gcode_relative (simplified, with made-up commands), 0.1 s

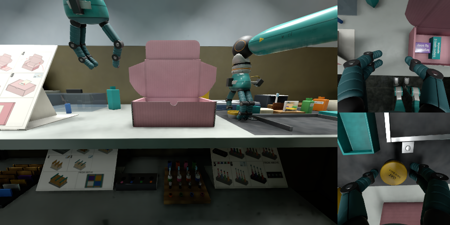R 618 -264 20, 1 0 -100, -100 -2 -1, 69, tips 0 -43 146, 12 43 147, -12 43 147. L 527 187 188, 43 1 -90, 0 -100 -1, 49, tips 0 34 145, 12 -33 146, -12 -33 147. Base. Head 0 12. Camera 182 0 112, 98 0 -20, 0 -100 0

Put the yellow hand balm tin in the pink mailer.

T1 G91 G1 X0.0 Y0.0 Z0.0 A0.0 B0.0 C0.0 S59.0
T2 G91 G1 X0.0 Y0.0 Z0.0 A0.0 B0.0 C0.0 S49.8
